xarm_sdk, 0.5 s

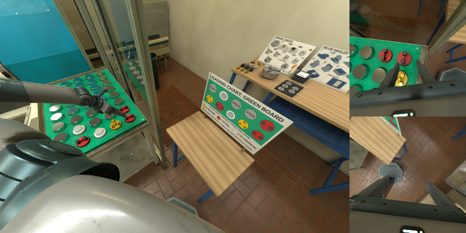R 333 -359 485, 0 0 -100, 0 -100 0, 128. L 457 591 158, 47 -9 -88, -19 -98 0, 60. Base. Head 25 50. Camera 123 34 764, 58 27 -77, 42 -91 0
right.set_servo_cartesian([332.9, -358.7, 484.8, -179.9, 0.0, 0.0])
right.set_gripper_position(850)
left.set_servo_cartesian([457.5, 590.7, 157.6, 179.8, -28.4, -10.8])
left.set_gripper_position(397)
base.move(0.0, 0.0, 0.0)
head.move(25.0, 49.9)

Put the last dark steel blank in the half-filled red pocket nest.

right.set_servo_cartesian([332.7, -358.7, 484.6, -179.8, 0.0, 0.0])
left.set_servo_cartesian([412.7, 577.9, 158.2, 179.8, -22.3, 12.1])
base.move(0.1, 0.0, 0.0)
